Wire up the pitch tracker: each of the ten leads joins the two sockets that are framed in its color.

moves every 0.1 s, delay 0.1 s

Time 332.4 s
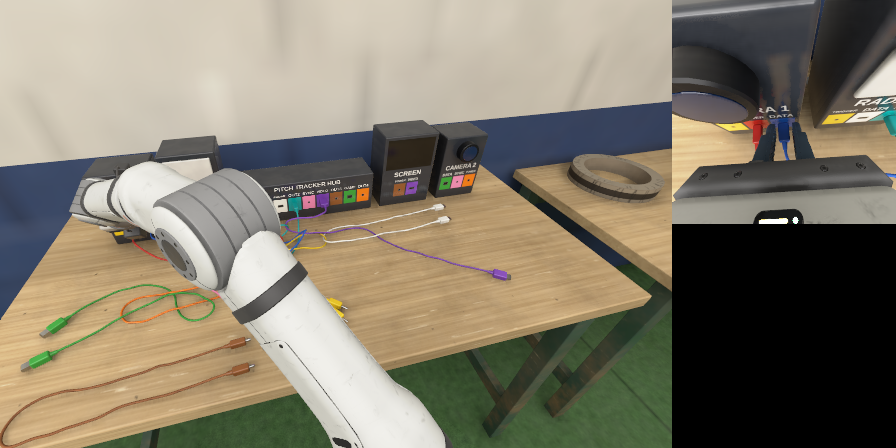C538 R388616403483572567597500525024e470547312 E488538

R501496497
R503488492
R513483485500504500500
R530483478500510500500
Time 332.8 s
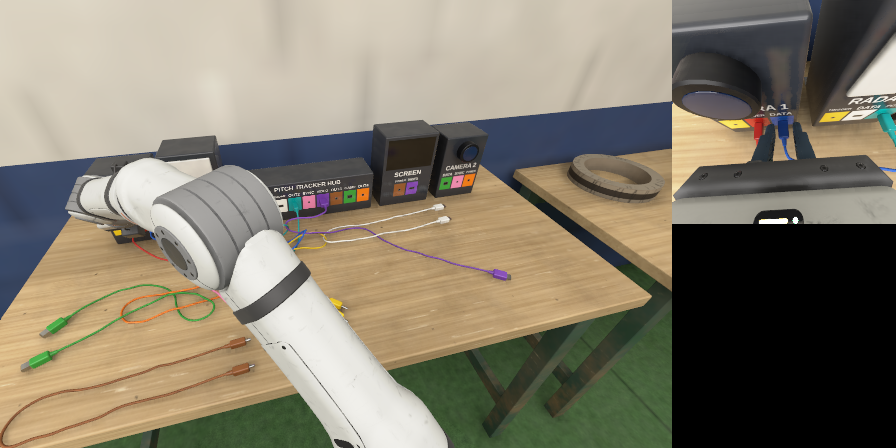C538 R390612400485572567597500523024e473544309 E488538

R545488475499516500500
R554494475499521500500
R557499476498525499500
R558500476498528499500
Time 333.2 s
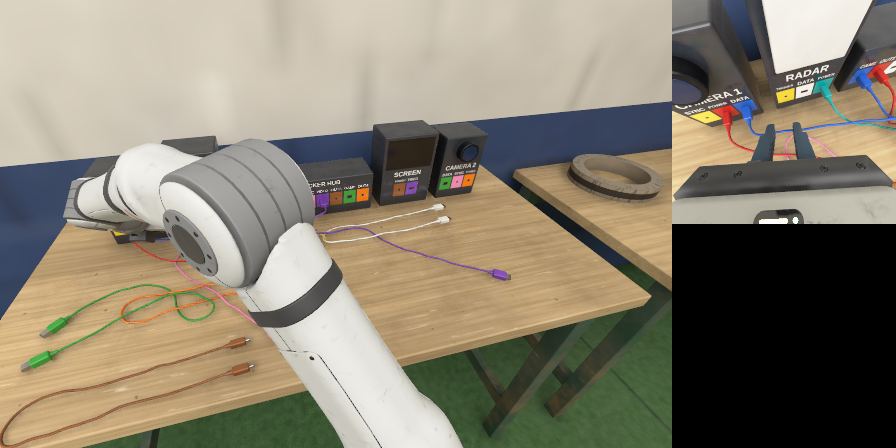C538 R412609389504573568600500494024e482534301 E488538

R557500477498530500500
R556500478499531500500
R554500478499532500500
R552500479498532500500
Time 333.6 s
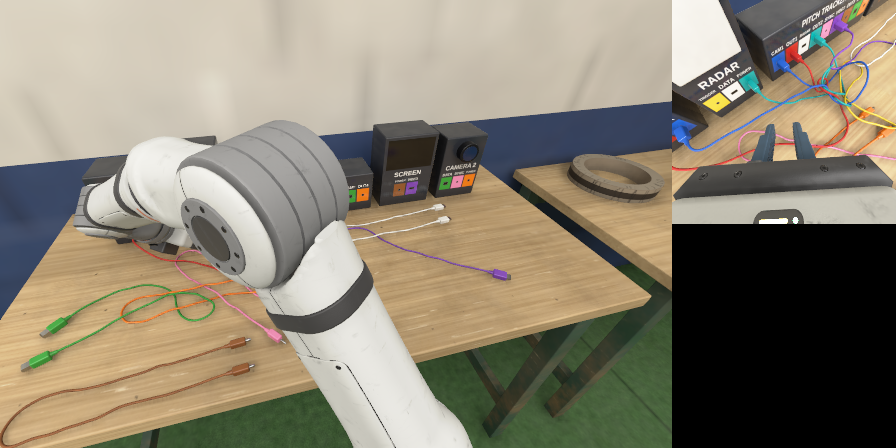C538 R435609379532574559588501452024e488529297 E488538

R552500479498532500500
R552500479498532500500
R553500478499532501500
R554500478499532501500
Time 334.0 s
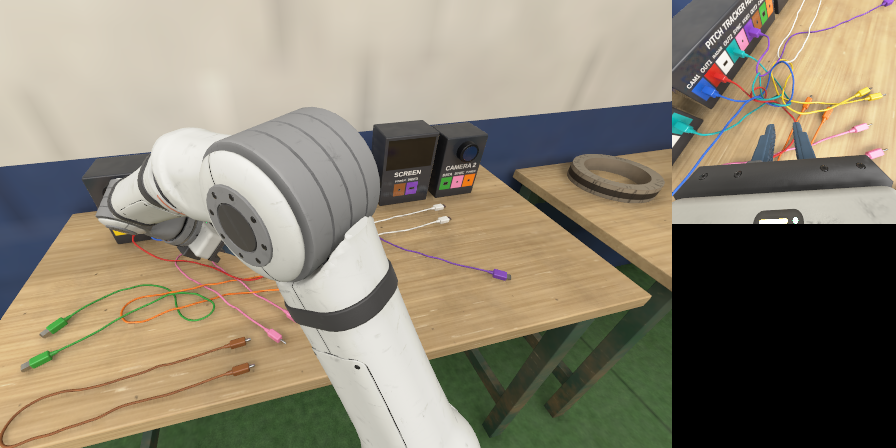C538 R457609370553576537557500418024e493527297 E488538

R556500477499531501500
R557501477499530501500
R557503476499528501500
R556505477500526501500
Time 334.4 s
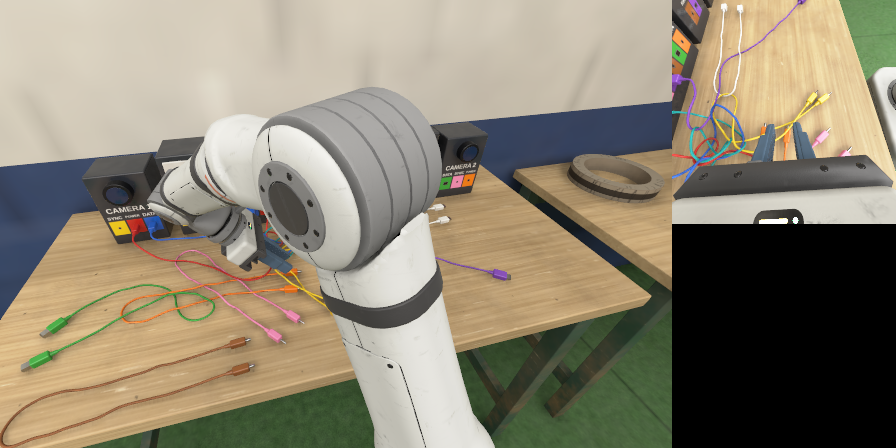C538 R481610360562578511518500402024e503523295 E488538

R549509480500521500500
R539515484499515500500
R525518489499510500500
R512516494500505500500
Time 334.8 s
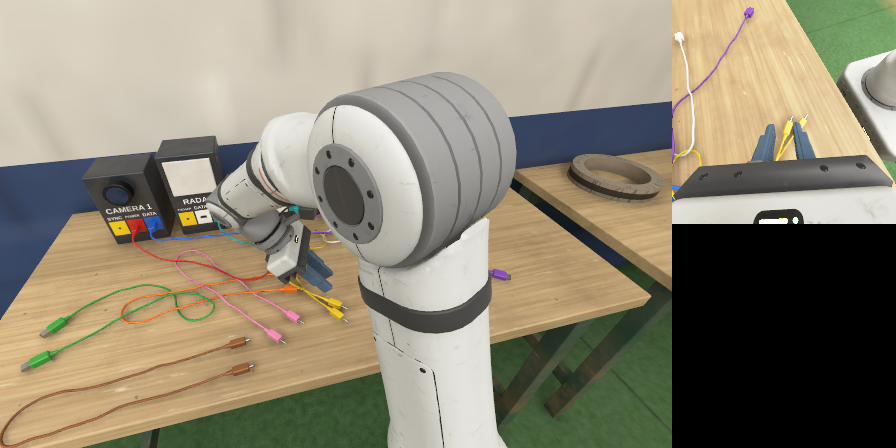C538 R498616353562578495493500400024e510521293 E488538

R503511498
R501505500
hold
R500500500
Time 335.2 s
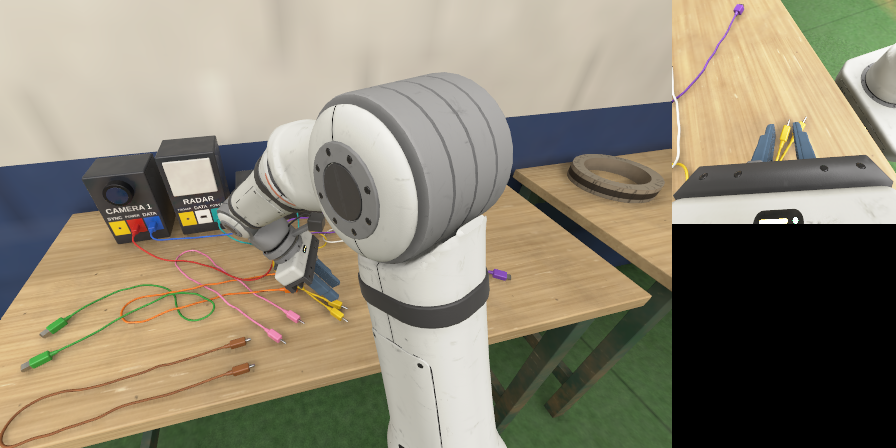C538 R499618353562578495493500400024e510521294 E488538

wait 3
R502502499500502500500
R505504499500505500500
R509505498500513500500
R512507496500521500500
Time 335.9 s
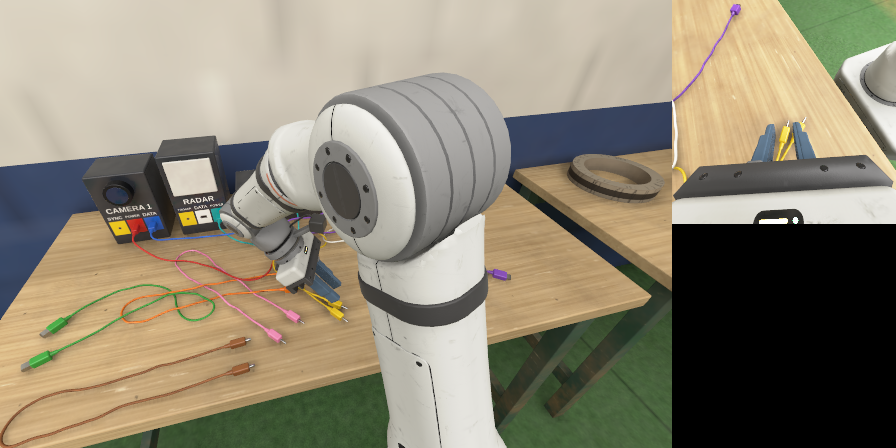C538 R500619352562578492487500401024e510522296 E488538

R512508496500523500500
R511508496500521500500
R509511496500513500500
R506512498500505500500
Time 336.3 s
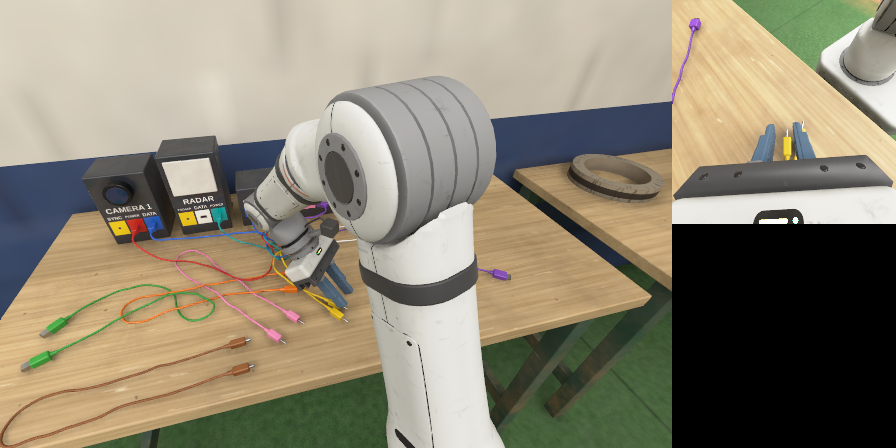C538 R506624350556578473456500410024e510524302 E488538

R499511501
R493510503
R488511506
R484511508
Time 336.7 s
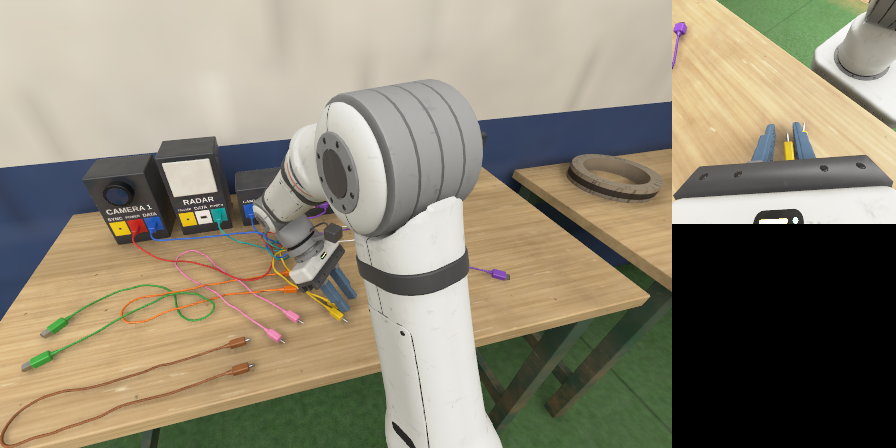C538 R505625351557577471456499410024e508525305 E488538

R486511508
R489511506503501502500
R488510506
R492511505
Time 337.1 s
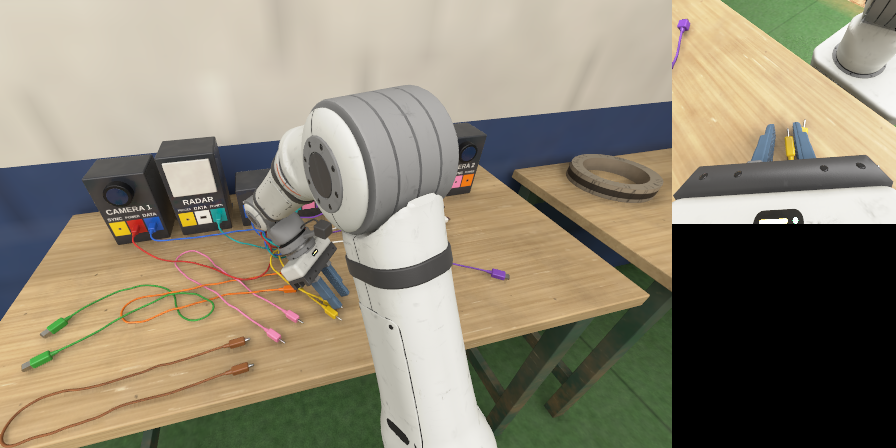C538 R501625353558576470456498410025e506526307 E488538

hold
hold
hold
R493511504
R492513504504500503500
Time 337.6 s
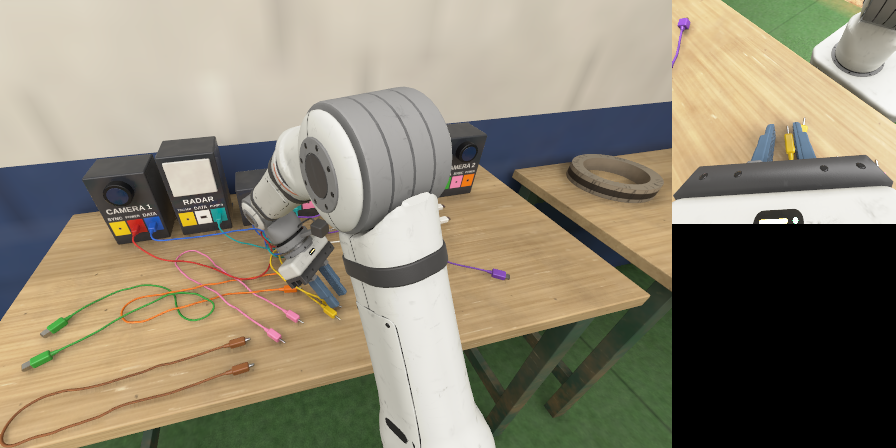C538 R500625354558576470456498410024e505527308 E488538

R489515505505499503500
R486518506506499503500
R485520507506499504500
R497502503500500500500
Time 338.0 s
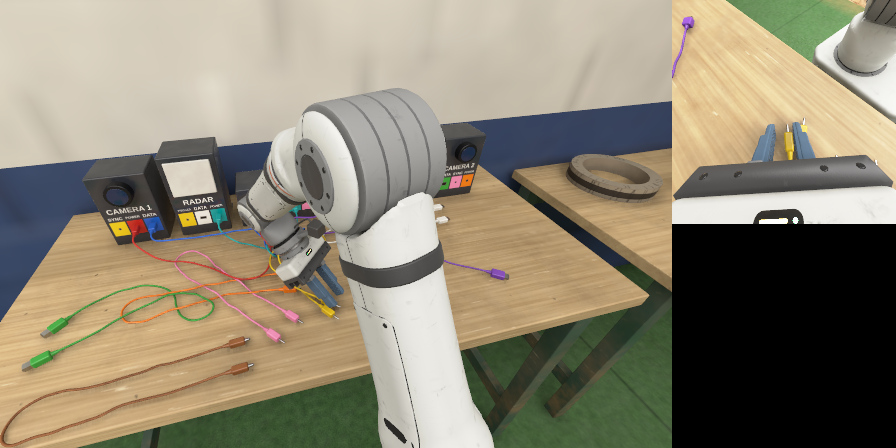C538 R499625354559576472459499409024e504527308 E488538

hold
hold
hold
hold
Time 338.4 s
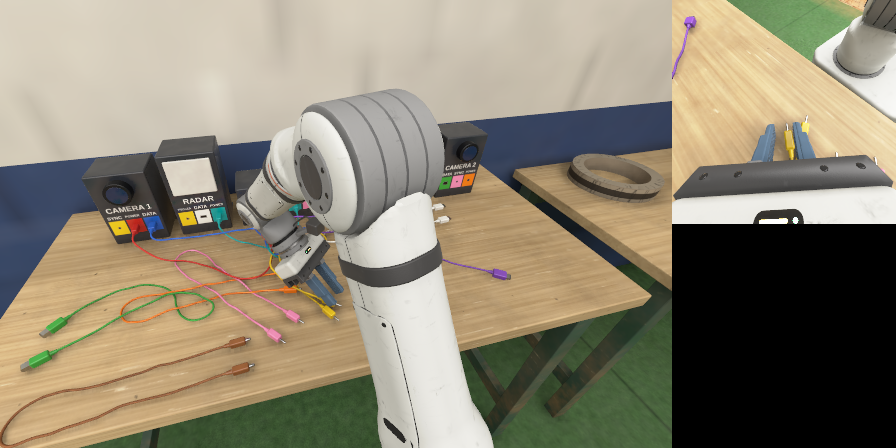C538 R499625354559575471458498409025e505527307 E488538

R500499500501500501475
R501495499
R505492497502498501500
R508493495503497502500
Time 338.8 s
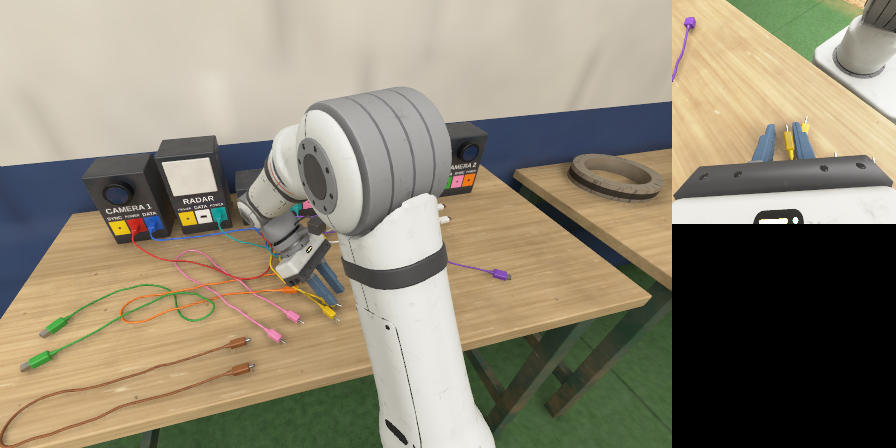C538 R500623353559576472459499409015e507526305 E488538

R510495495503497502500
R510498495
R507499496
R504499497
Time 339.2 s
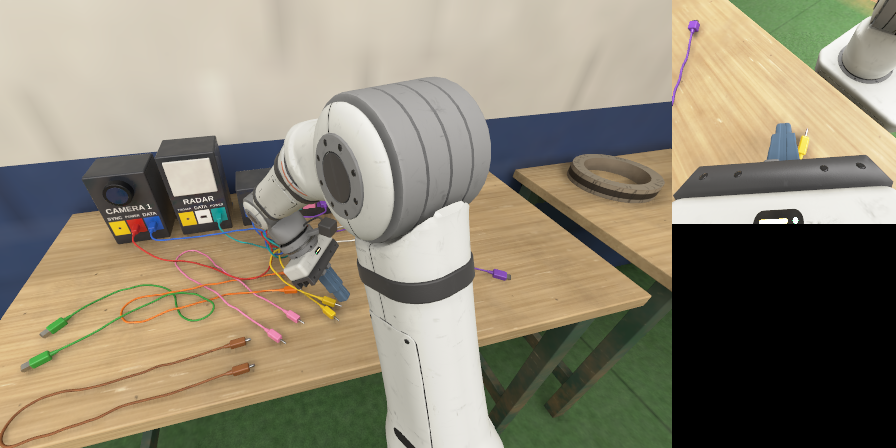C538 R504622351558578476461501408000e510523300 E488538

R502500499
hold
hold
hold
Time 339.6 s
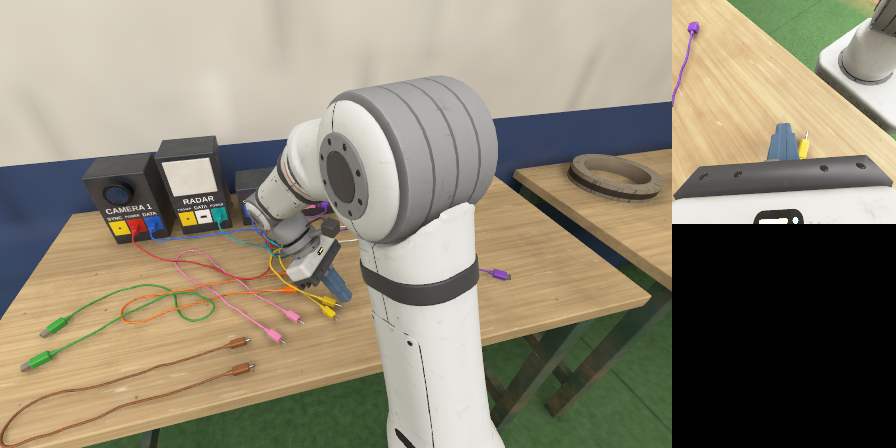C538 R505622351558578476461501408000e510523300 E488538

hold
R503501499500499500525
R505503499
R505507499500499501500
R502510500500498501500
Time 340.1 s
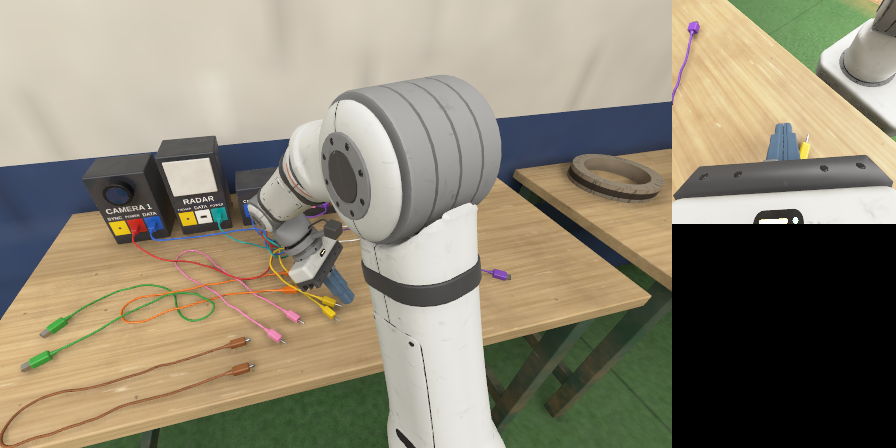C538 R506624351558578477463500407013e511523300 E488538

R500511500500498500500
R498511500
R494507502500499500500
R490503504
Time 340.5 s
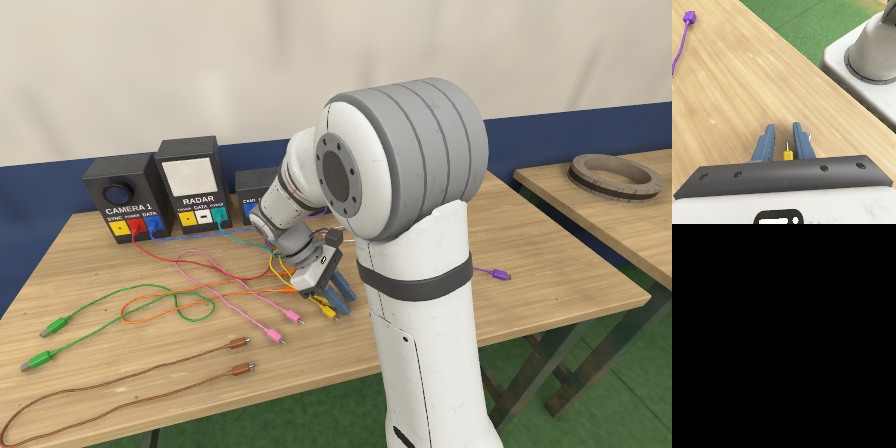C538 R505627351558578478465500406025e509524302 E488538

R488501505
R488500505
R488499504
R489500504
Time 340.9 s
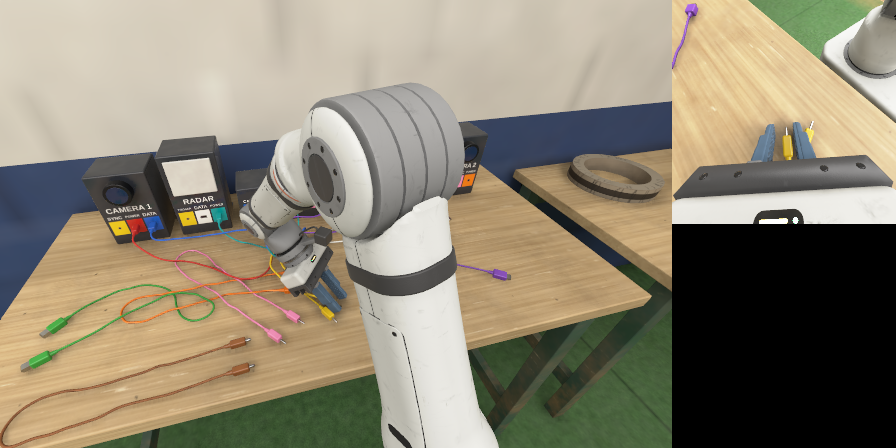C538 R499627353559578478465500406025e506525304 E488538

R491501504
R493501503
R495500501
R497499501
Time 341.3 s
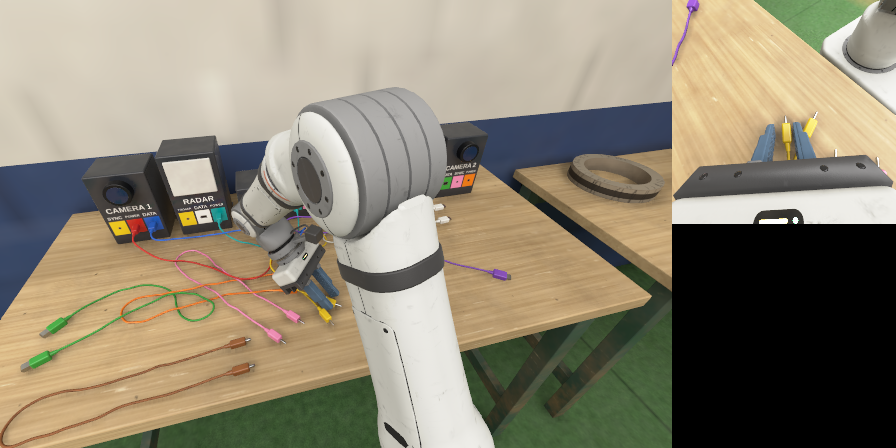C538 R497628354558578478465500406025e504526306 E488538

hold
hold
hold
R500502499
R501503499
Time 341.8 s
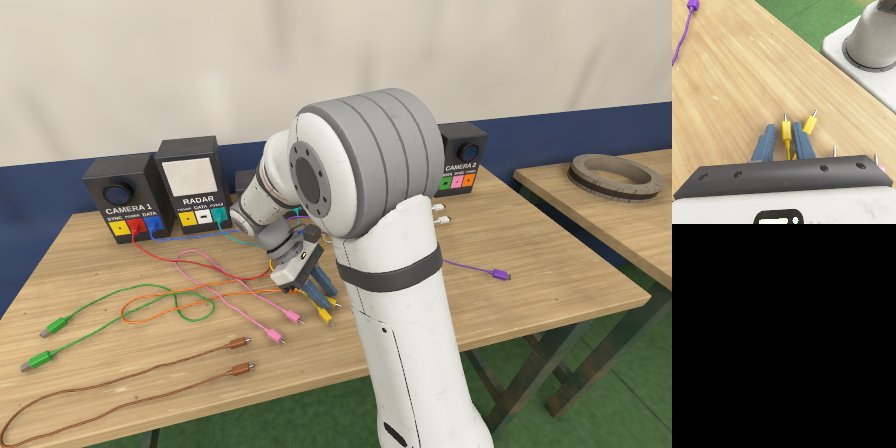C538 R496628354558578478465500406025e504526306 E488538

R501503499499500499500
R501503499499500499475
hold
hold
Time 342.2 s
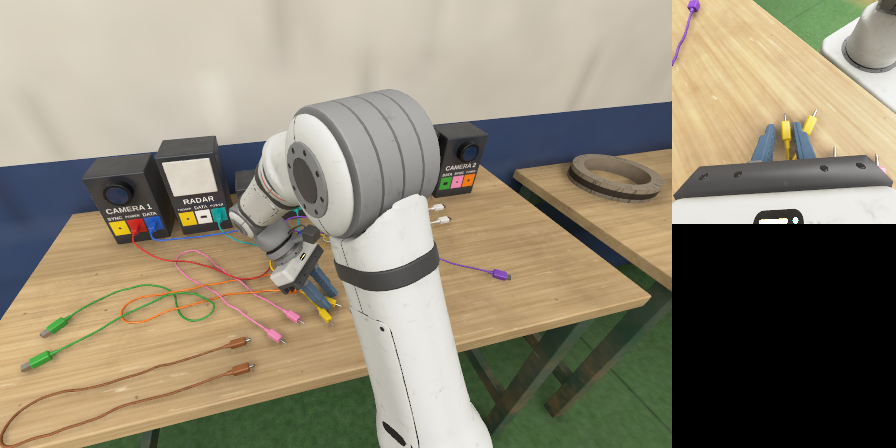C538 R496628354559577478465500406021e504527306 E488538

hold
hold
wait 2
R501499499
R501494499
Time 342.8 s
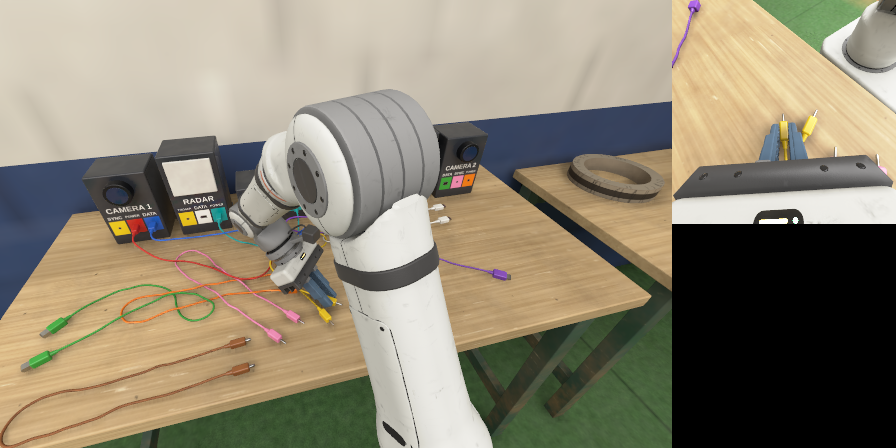C538 R497628354559577478465500406012e504527306 E488538

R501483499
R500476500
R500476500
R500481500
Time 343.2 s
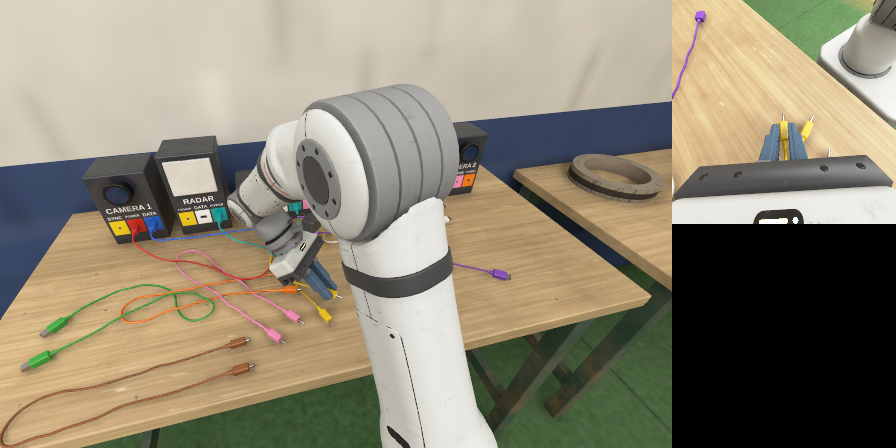C538 R497619354559578477465500406012e506525302 E488538

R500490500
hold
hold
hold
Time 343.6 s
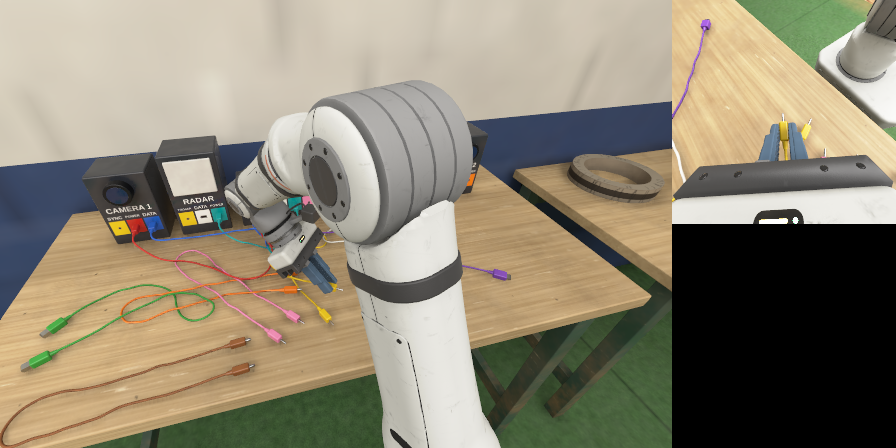C538 R497617354559577477465500406012e507524301 E488538

R493493504500497500500
R483486509500492500500
R469480515500483499500
R459477520500475499500
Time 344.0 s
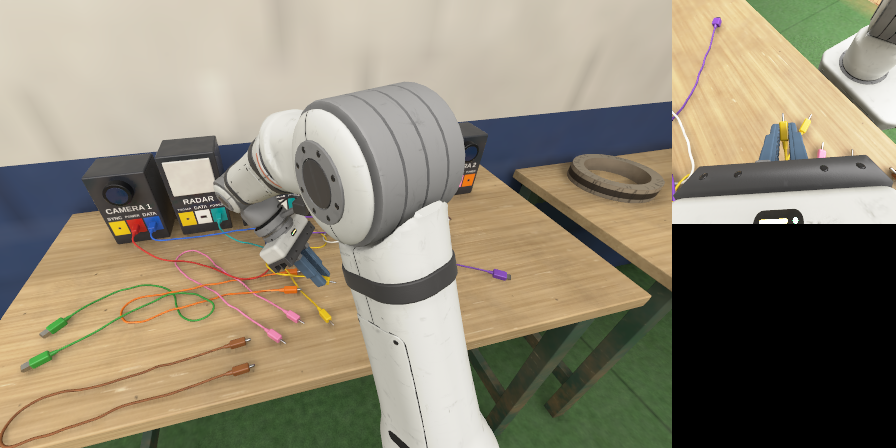C538 R487610359563577488482500402012e504525301 E488538

R455481523500471499500
R455487523500469499500
R457493522501468499500
R459497520501468499500
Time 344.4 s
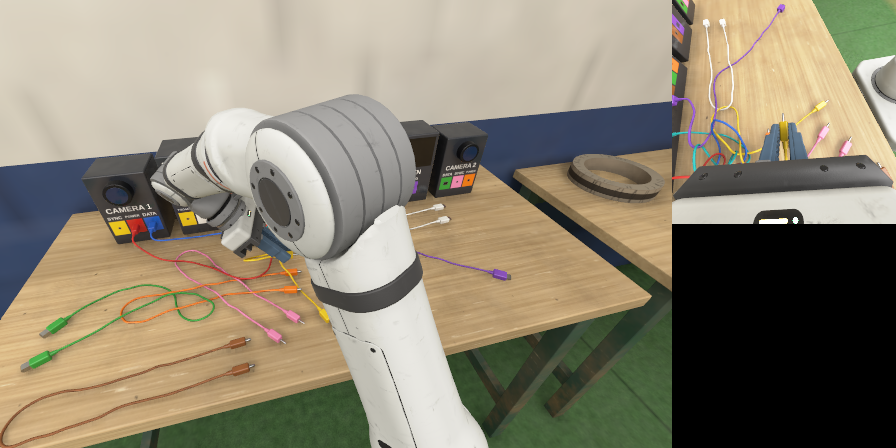C538 R468605368563576518527500404012e496527300 E488538

R460500520501468499500
R461500520501468500500
R462500519501468500500
R463500518501468500500
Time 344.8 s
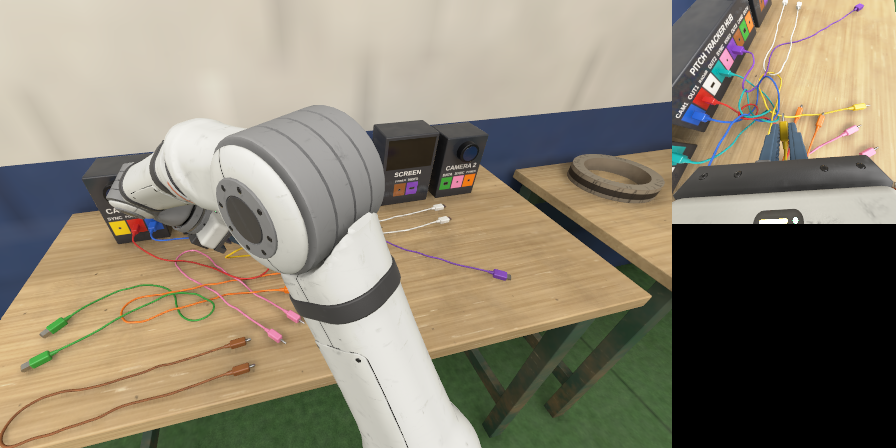C538 R454605376551575542564500423012e492528298 E488538

R462501519501468499500
R461500519501468500500
R460501520501469500500
R460501520501469501500
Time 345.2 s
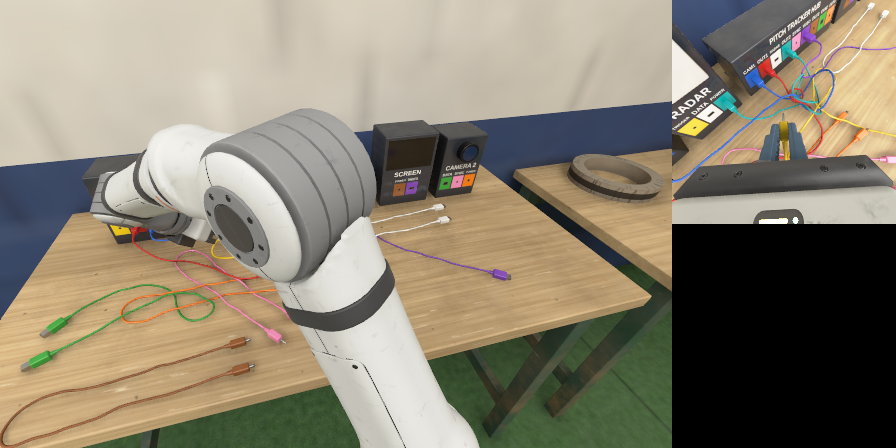C538 R435605385524573564594499465012e491528297 E488538

R457502522501468501500
R455502523501468501500
R454507524501471501500
R457513524501474501500
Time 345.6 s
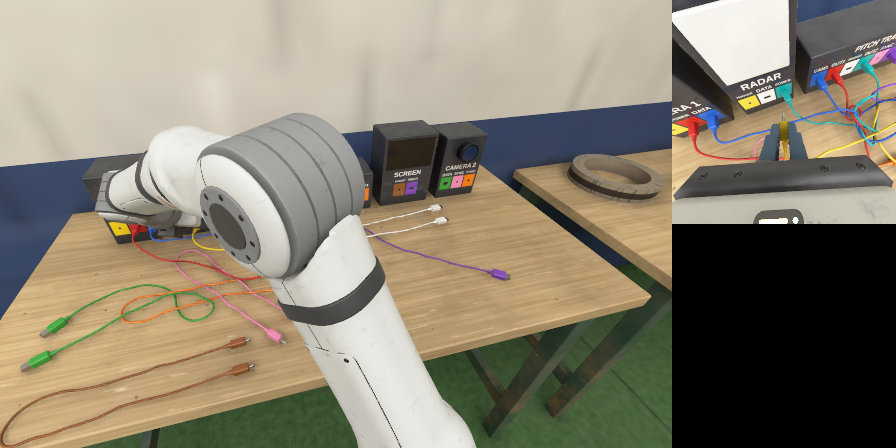C538 R418607394497573569600500505012e488531301 E488538

R470520521501481501500
R484524516501489501500
R493520512500495501500
R498513509
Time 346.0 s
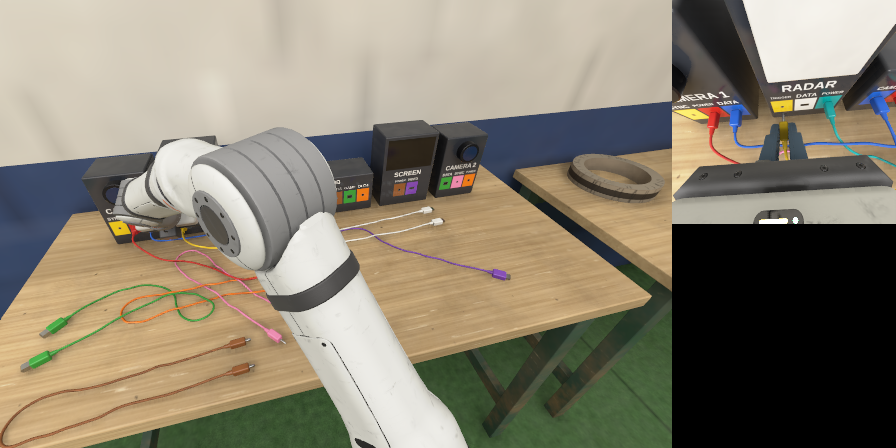C538 R408615401483572567597500524012e484536307 E488538

R500506505
hold
hold
hold
hold
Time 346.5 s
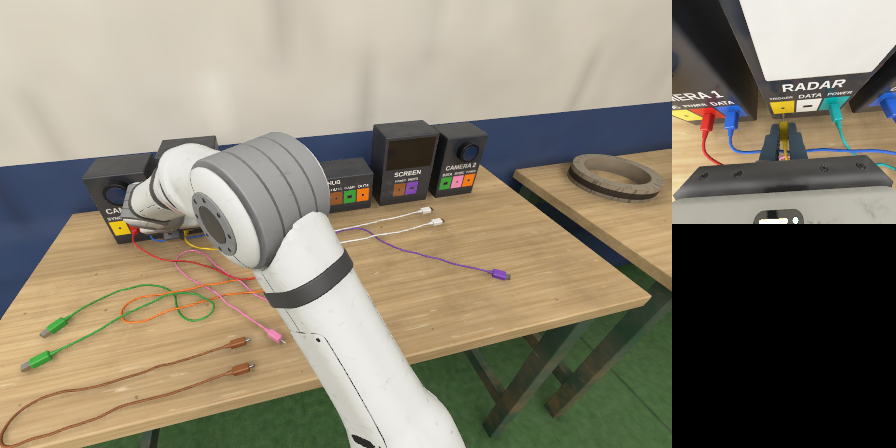C538 R408617402483572567597500524012e483536308 E488538

R500499502495501499500
R500499504491501498500
R499499505493500498500
R499499504497500499500
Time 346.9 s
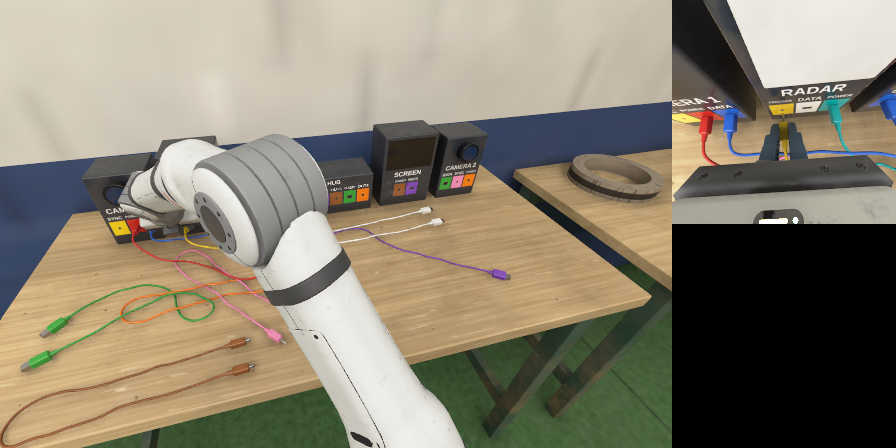C538 R408617403485578561597500524012e482538311 E488538

R499500504
R499500505
R499500506
R499500507501500500500
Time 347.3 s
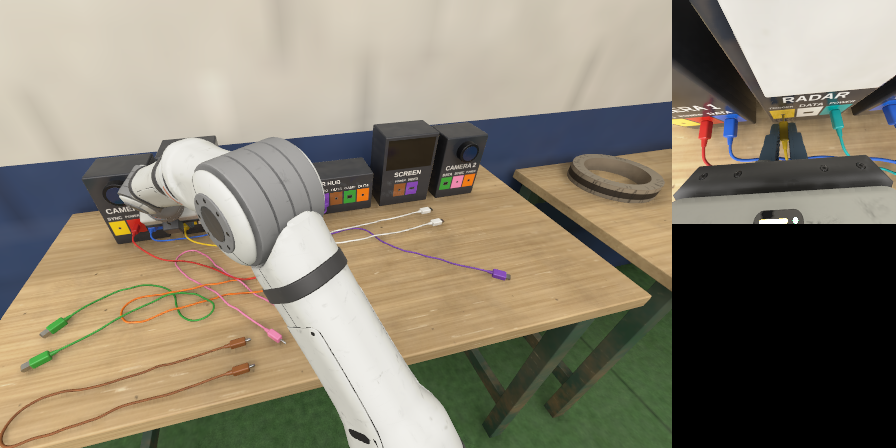C538 R408617405485579560597500524012e481539312 E488538

R499500508
R499500508
R498500509
R498501510502500501500
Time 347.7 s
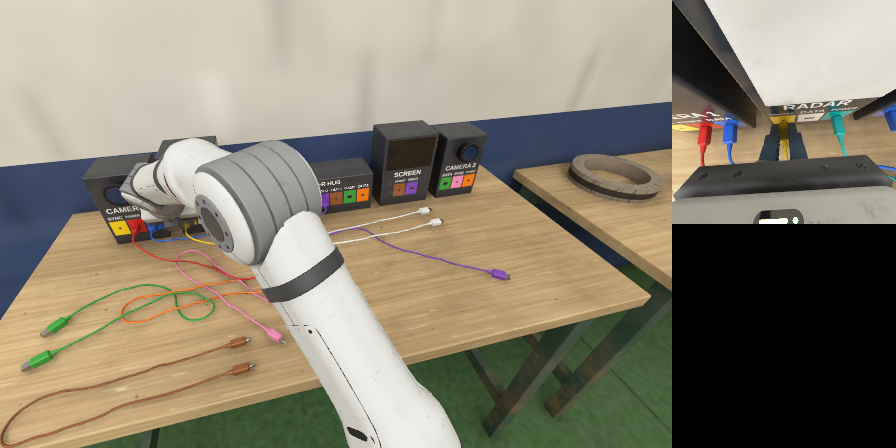C538 R407617408485579560597500524012e481541314 E488538

R499501508
hold
hold
R499500505501501500500
R500500503500501500500
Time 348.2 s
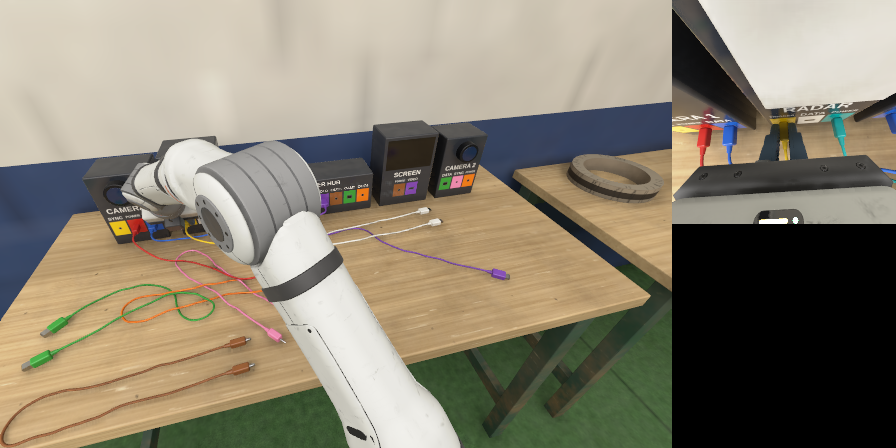C538 R407617408485578560597500524012e480541314 E488538

R500500501
R501499499500500500500
R501499498
hold
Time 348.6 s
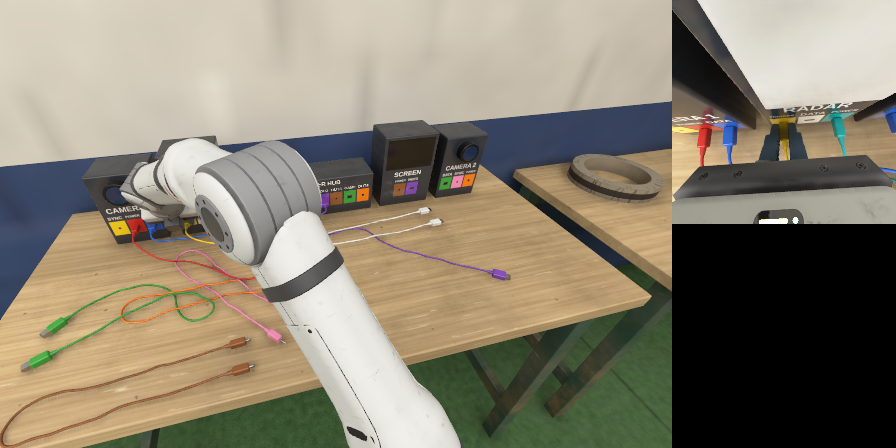C538 R407617407485578560597500524012e481540313 E488538

hold
R500499499500500500500
hold
hold
hold
R500499500
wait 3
R500500500500500500510
hold
hold
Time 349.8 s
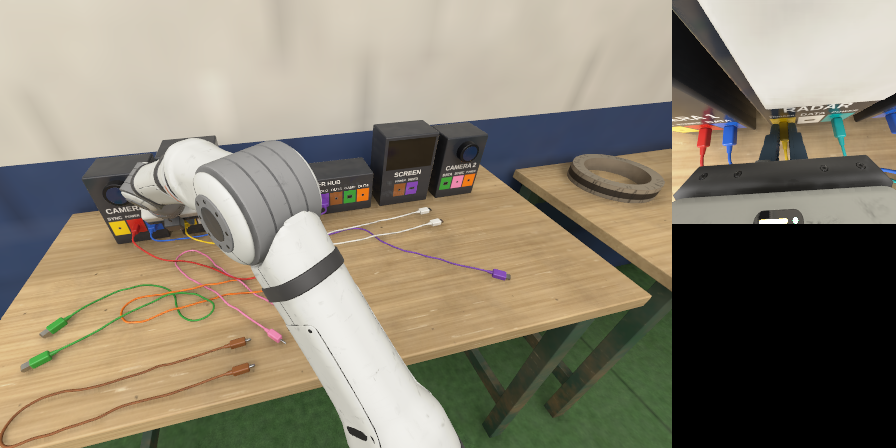C538 R407617407485579560597500524012e481540313 E488538

hold
R501498498
R503490493
R508483487500503500500
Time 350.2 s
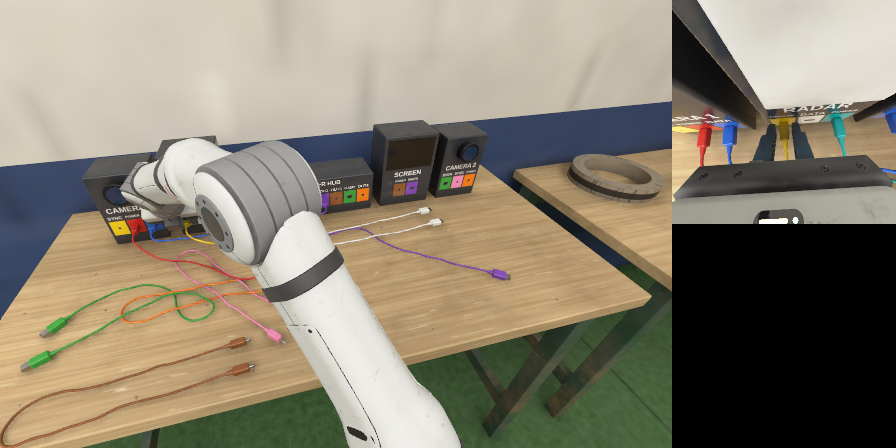C538 R408615406485578560597500524022e482539312 E488538

R521481477500511500500
R534484470501520500508
R540490469501527500500
R540497471501530499500
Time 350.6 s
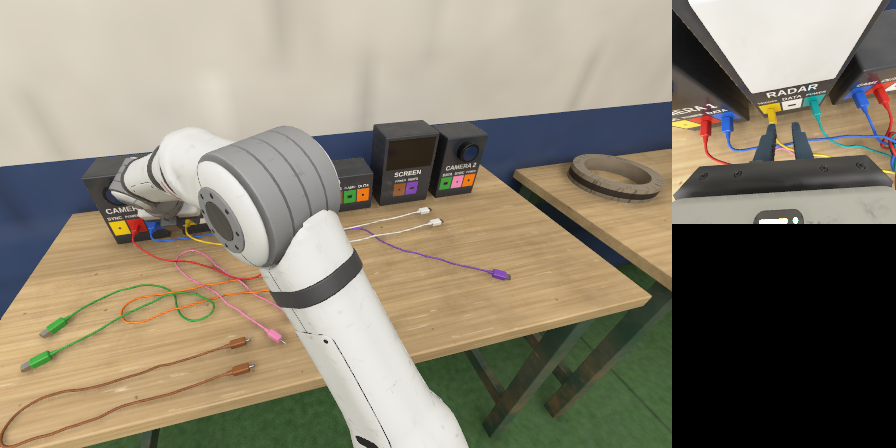C538 R417609397497578563600500504022e487532303 E488538

R538501475501531499500
R536500476501532499500
R534500478501532499500
R532500478501531499500
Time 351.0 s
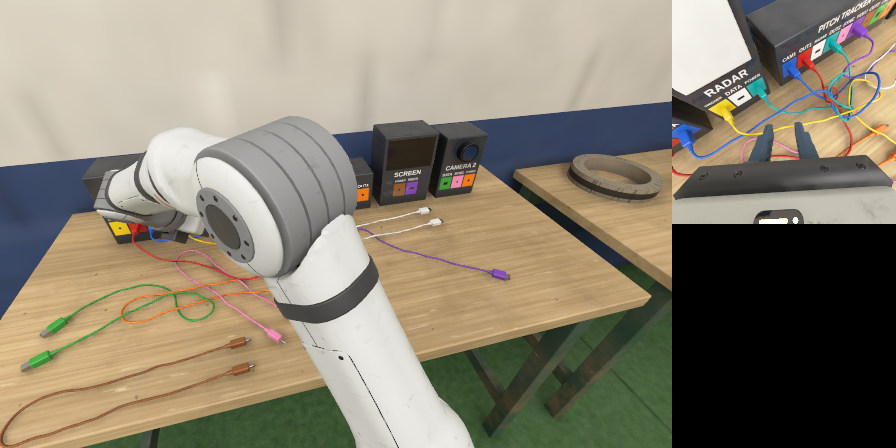C538 R435609385529576558589501455030e488530300 E488538

R532500479501531498500
R531500480500532498500
R530501480500532499500
R530500480500532499500
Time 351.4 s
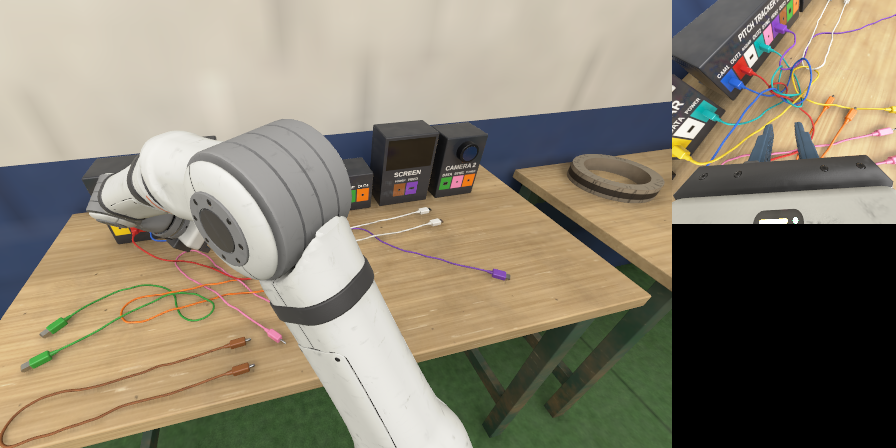C538 R446609377550576542564500423030e487531301 E488538

R530500480500531498500
R529500480500531498500
R530500480500531498500
R530500479500531498500
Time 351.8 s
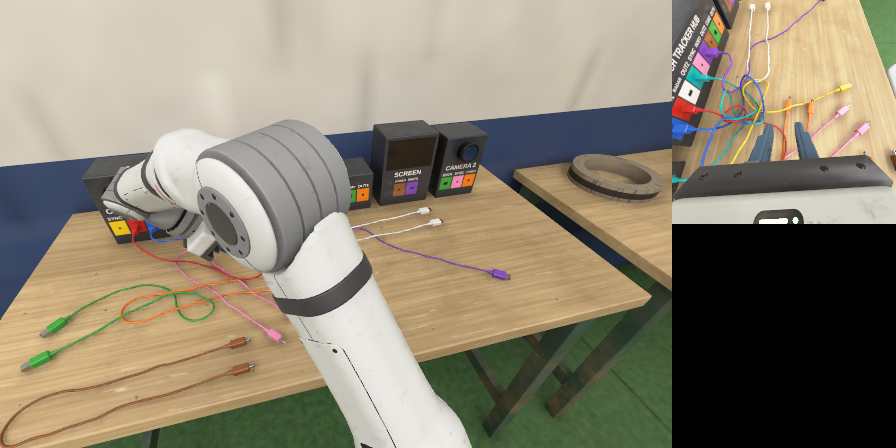C538 R459609368565574516524500403030e488532304 E488538

R531500479500531498500
R532500479500531498500
R534500477500531499500
R535502476499531499500
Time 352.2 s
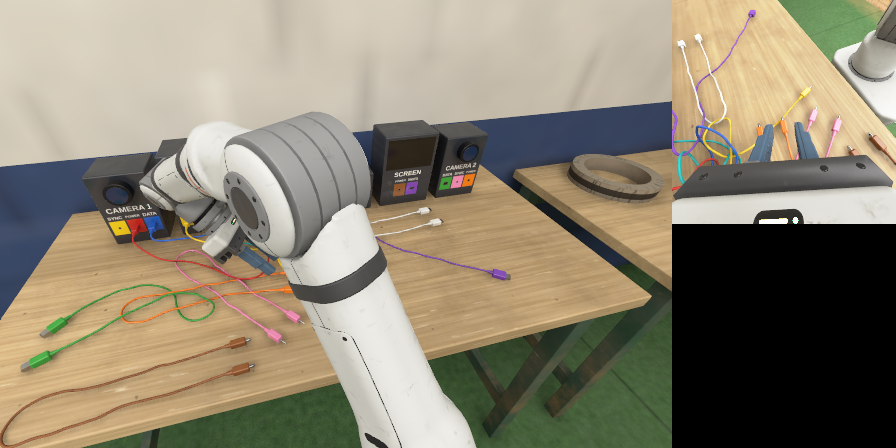C538 R473609359567573485478500402030e494530307 E488538

R537503474499530499500
R538507474499528498500
R534512477499524499500
R526516482499518499500
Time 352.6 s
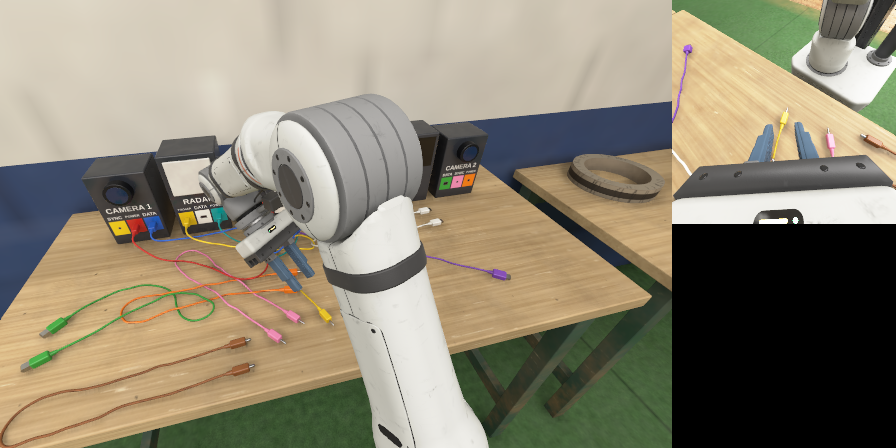C538 R488611348556571457439500421030e504527306 E488538

R515516490500509500500
R505514496500503500500
R501508499
hold
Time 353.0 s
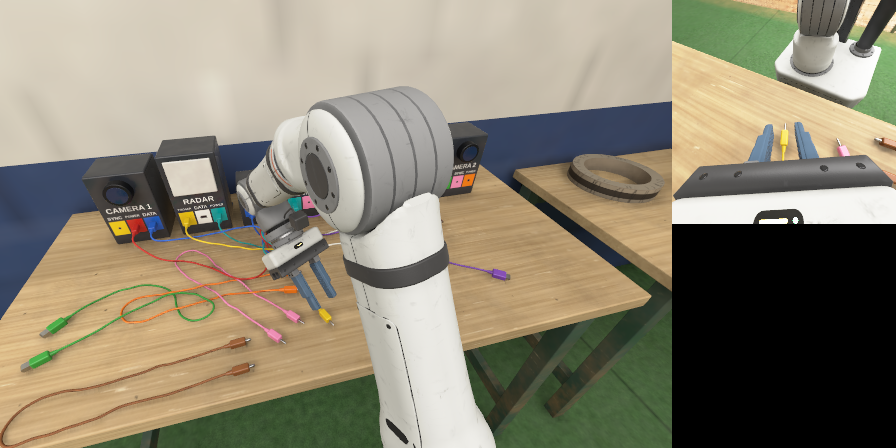C538 R494618345550571450429500429030e506527307 E488538

hold
hold
hold
R500504500500499500500
R500509501
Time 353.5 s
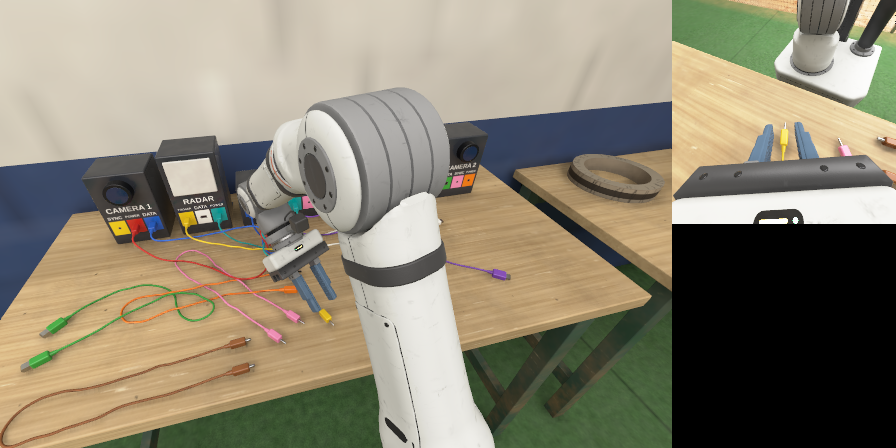C538 R494618345550571450430500429030e505527307 E488538

R500514501500498500500
R500517501500497500500
R500516500500497500500
R500513500
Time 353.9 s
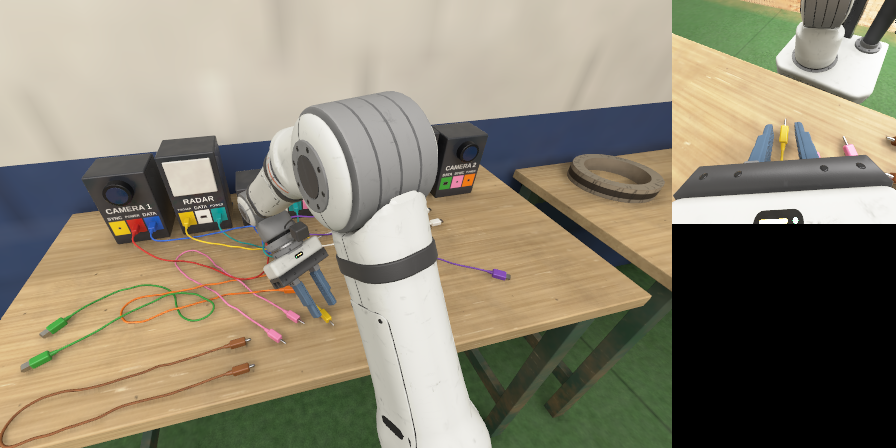C538 R494625345552571452432500426030e503529310 E488538

R501508500
R500505500
hold
hold
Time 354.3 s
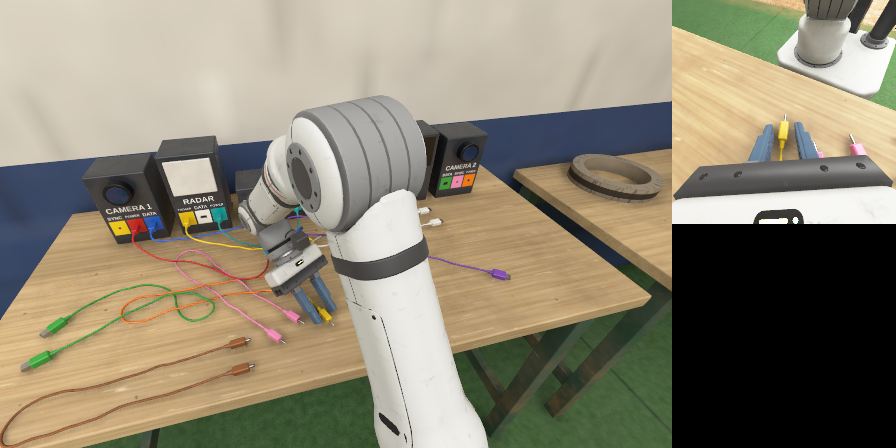C538 R494628345552571452433500426030e503529311 E488538

R500501500500500500470
hold
hold
hold
hold
